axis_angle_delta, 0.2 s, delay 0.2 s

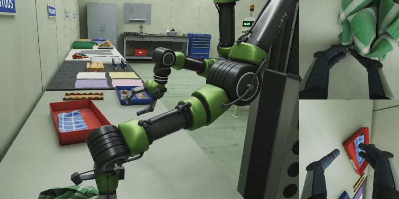R 438 -171 976, 72 -7 -70, 69 -6 72, 46, tips 0 -32 146, 12 31 147, -12 31 147. L 581 266 837, 0 0 -100, -5 -100 0, 10, tips 0 12 146, 12 -15 147, -12 -15 147. Base. Camera 618 836 1316, -22 -93 -29, -97 22 4

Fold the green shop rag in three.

right position: 0.0 0.0 0.0; gripper: 4.6; thumb: 0.0 0.0 0.0; index: 0.0 0.0 0.0; middle: 0.0 0.0 0.0
left position: -0.1 -0.7 -0.3; rotation: 0.83 0.56 0.00 0.2; gripper: 0.0; thumb: 0.0 -0.9 0.0; index: 0.0 0.8 0.0; middle: 0.0 0.8 0.0
base: 0.0 0.0 0.0
